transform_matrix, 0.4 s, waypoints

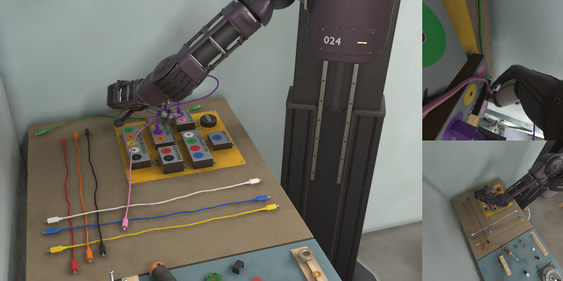R -69 -472 38, -21 76 -62, -97 -26 1, 0, tips 13 31 104, 13 50 106, 5 37 56, -8 33 51, -18 33 46. Base. Camera 1222 -39 829, -81 -20 -55, -23 97 -1
matrix: 0.154 -0.966 -0.208 -0.069 -0.599 -0.259 0.758 -0.472 -0.786 0.008 -0.618 0.038; gripper: 0.000; thumb: 0.013 0.031 0.104; index: 0.013 0.050 0.106; middle: 0.005 0.037 0.056; ring: -0.008 0.033 0.051; little: -0.018 0.033 0.046
base: 0.000 0.000 0.000

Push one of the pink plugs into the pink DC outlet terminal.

matrix: 0.157 -0.966 -0.205 -0.067 -0.598 -0.259 0.758 -0.472 -0.786 0.003 -0.619 0.044; thumb: 0.016 0.056 0.093; index: 0.019 0.024 0.093; middle: 0.005 0.037 0.053; ring: -0.008 0.034 0.048; little: -0.018 0.034 0.043
